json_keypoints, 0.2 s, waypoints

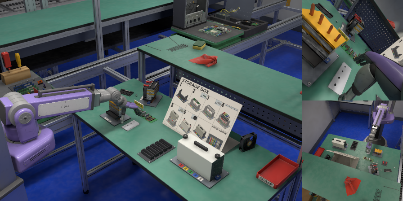R 620 -189 60, -3 -11 -99, 98 -20 -1, 93, tips 15 -13 120, 21 107 117, 4 109 121, -12 110 118, -28 105 96. Base. Camera -689 -1171 1165, 72 46 -52, 54 -84 0
{"arm": {"points": [623.8, -176.2, 178.8, 564.4, -178.1, 60.2, 675.3, -200.7, 59.1], "thumb": [15.1, -13.3, 120.4], "index": [21.3, 106.7, 116.9], "middle": [4.4, 108.6, 121.4], "ring": [-12.1, 109.6, 117.6], "little": [-28.4, 104.7, 96.1]}, "base": [0.0, 0.0, 0.000]}

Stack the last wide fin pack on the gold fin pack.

{"arm": {"points": [623.4, -176.0, 163.7, 564.3, -178.2, 45.1, 674.7, -200.8, 44.0], "thumb": [15.2, -13.7, 120.2], "index": [20.9, 106.8, 116.8], "middle": [4.5, 108.8, 121.3], "ring": [-12.2, 109.5, 117.6], "little": [-28.3, 105.5, 95.9]}, "base": [0.0, -0.1, 0.000]}
